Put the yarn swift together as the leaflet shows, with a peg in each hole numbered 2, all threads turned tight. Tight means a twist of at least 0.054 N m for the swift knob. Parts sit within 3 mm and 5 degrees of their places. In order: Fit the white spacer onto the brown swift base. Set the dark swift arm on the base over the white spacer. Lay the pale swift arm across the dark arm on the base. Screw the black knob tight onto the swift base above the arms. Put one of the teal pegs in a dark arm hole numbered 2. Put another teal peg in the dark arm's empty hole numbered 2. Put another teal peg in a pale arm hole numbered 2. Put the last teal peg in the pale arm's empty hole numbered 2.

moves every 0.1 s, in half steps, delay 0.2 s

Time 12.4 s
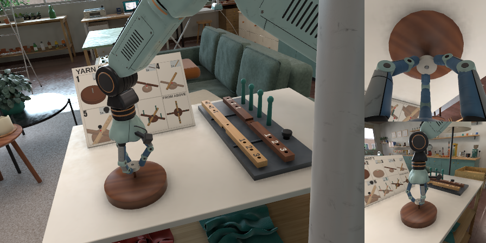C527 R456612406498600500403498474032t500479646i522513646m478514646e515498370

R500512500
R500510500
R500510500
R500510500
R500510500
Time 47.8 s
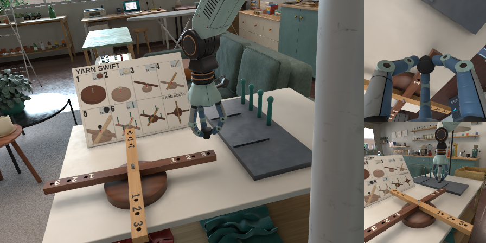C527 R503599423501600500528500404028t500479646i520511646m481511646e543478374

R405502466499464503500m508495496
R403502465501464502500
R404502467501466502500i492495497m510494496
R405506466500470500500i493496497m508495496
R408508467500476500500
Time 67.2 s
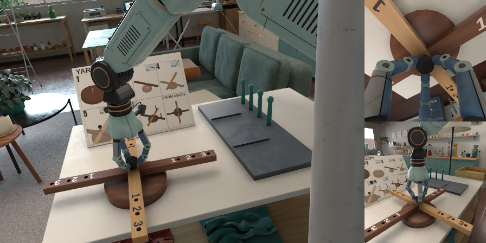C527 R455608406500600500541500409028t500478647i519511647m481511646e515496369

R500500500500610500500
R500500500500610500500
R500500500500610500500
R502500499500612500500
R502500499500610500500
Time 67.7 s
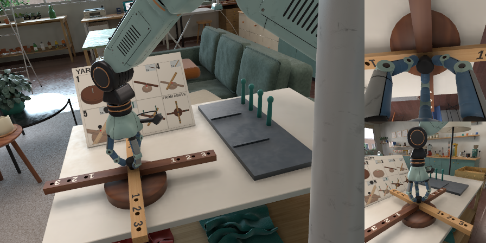C527 R455608406500600500442500418028t500478647i519511647m481511646e515496369

R500500500500608500500
R500500500500608500500
R499500498500608500500
R499500498500610500500
R502500499500608500500
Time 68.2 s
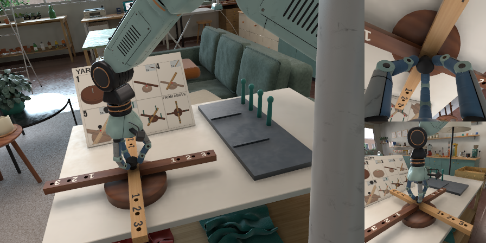C527 R455608406500600500402500519028t500478647i518511647m481511646e515496369

R502500499500608500500m512494494
R500500500500610500500
R499500498500608500500
R499500498500606500500
R500500500500588500500
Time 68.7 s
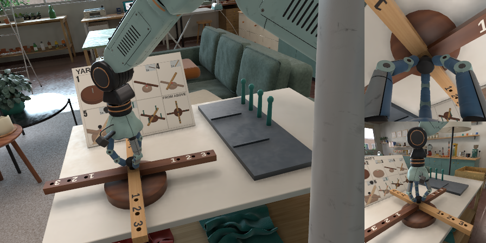C527 R455608406500600500456500590028t500478646i519512647m481511646e515496369

R500500500500562500500
R500500500500552500500
R500500500500548500500
R500500500502546499500
R500500500502546499500i487494494
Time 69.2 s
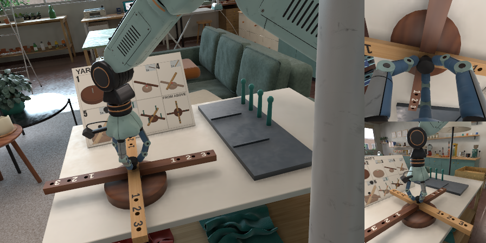C527 R455608406500600500523500597028t500478646i519511647m482512646e515497369

R500500500500548500500
R500500500500546500500t500508497i487496495m509493496
R500500500500532500500t500509496i486496494m510492495
R500500500500522500500m510491495
R500500500500490500500i485498494m509490495
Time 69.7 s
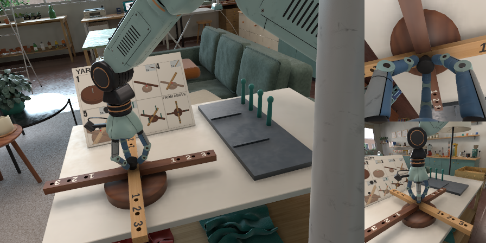C527 R455608406500600500556500583028t500479646i520510647m483514646e515497369

Ri484499494m508489495
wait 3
Rt500504498i492499497m505495497
Rt500499500i499500500m501500500
Rt500498500i502501500m498501500
Rt500496500i503502500m496502500
Rt500494500i505504500m494502500
Rm495501500
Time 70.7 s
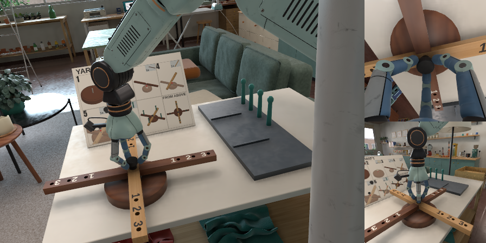C527 R455608406500600500552500585032t500477646i521511647m481514646e515497369

Rm497500500
Ri501501500
R501486502t500502500i496498499m502497500
R503462501t500505499i492496497m506495498
R516444513500496500500t500501500i497499499m501498500
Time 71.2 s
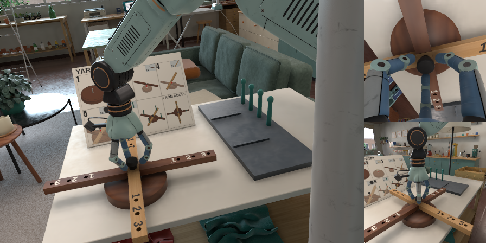C527 R455608406500600500552500585042t500471646i526515647m476515646e516496369

R538442529499488498500t500505499i494497498m506497498
R555454544499480498500t500501500i500500501m501500500
R564474549499472498500t500504499i496497499m505497498
R563488552499466498500t500498501i504502502m497502502
R558496545499464498500
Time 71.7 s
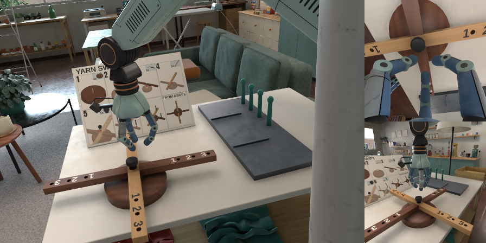C527 R464595413501600500542500591030t500476646i519511645m481511645e525487370

R555498542499464498500
R551500539499466498500
R549500540501464497500m499500500
R552498541501464497500
R552498541501464497500
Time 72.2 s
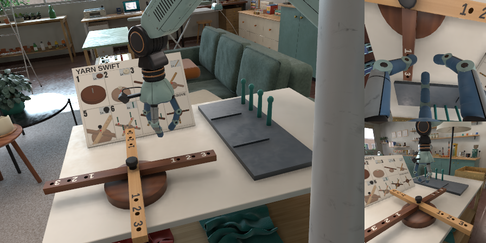C527 R481594426502600500505500600035t500474647i522513647m478513647e532485375

R552498541499464498500
R552500541499464498500
R551500539501466497500
R551500539501466497500
R551498539501464497500
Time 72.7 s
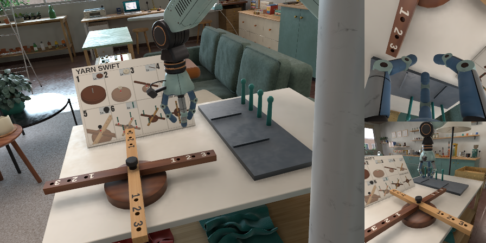C527 R496593438503600501472500596036t500474647i523513647m478513647e539485379

R551498539502464499500
R552498541502464499500
R552500541501464497500
R549500540501466497500
R549498540502466499500
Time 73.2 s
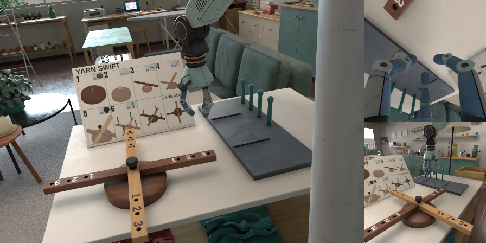C527 R510593449504600503441500580036t500474647i523513647m478513647e545485383

R551498539502464499500
R551500539501464497500
R551500539501464497500
R552498541502464499500
R552498541502466499500
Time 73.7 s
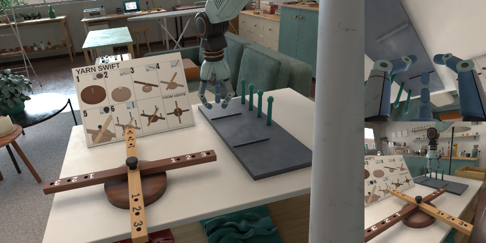C527 R524593460504600505417500556036t500474647i523513647m478513647e552487388

R552500541502466499500
R551500539502464499500
R554500540502464499500
R551498539502464499500
R555498542502464499500
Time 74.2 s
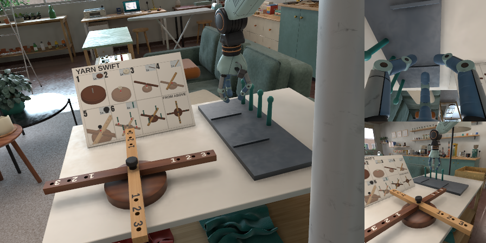C527 R538592470502600507404500528036t500474647i523513647m478513647e558490393

R561500548502466499500
R568500552502470499500
R568500552500476500500
R559498547500484500500
R548498536
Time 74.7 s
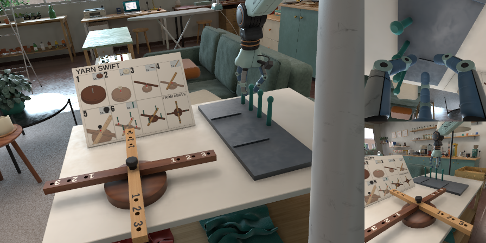C527 R554592482500600508400500497036t500474647i523513647m478513647e567497399

R532500524502498499500
hold
hold
R500498500
hold
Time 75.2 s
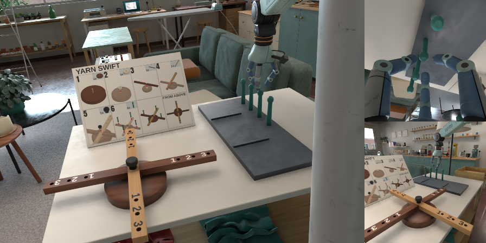C527 R563592489499600508400500491036t500474647i523513647m478513647e570502402

hold
R504512500
R507522501
R505528502
R503530501
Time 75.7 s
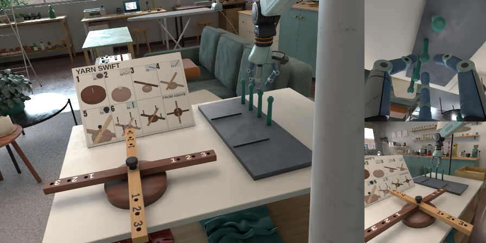C527 R564594489499600509400500491036t500474647i523513647m478513647e571503403

R501526502500502500500
R501518502
R500510500
hold
hold
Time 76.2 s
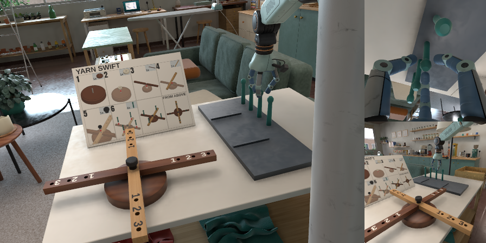C527 R565600490499600509400500492036t500474647i523513647m478513647e571506404

Rt500505500i495497500m505497500
hold
Rt500505500i495497500m505497500
Rt500505500i495497500m505497500
Rt500505500i495497500m505497500
Rt500505500i495497500m505497500
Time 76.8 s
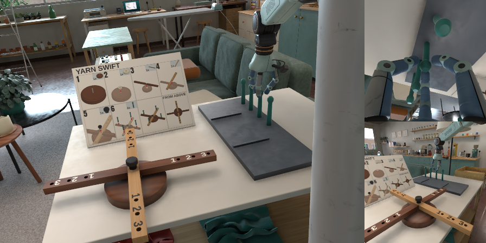C527 R564600490499600509400500492024t500480647i518510647m483510647e571505404

Rt500501500i498499499m502499499
Rt500505497i492495495m508495495
Rt500510494i486492491m514492491
Rt500513493i483491490m517491490
R500498500
R500488500
R500474500
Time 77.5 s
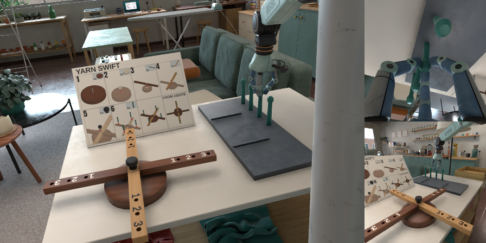C527 R564600490499600508400500492016t500484646i514508646m486508646e571505404

R500466500
R500464500
R501478502
hold
R500500500
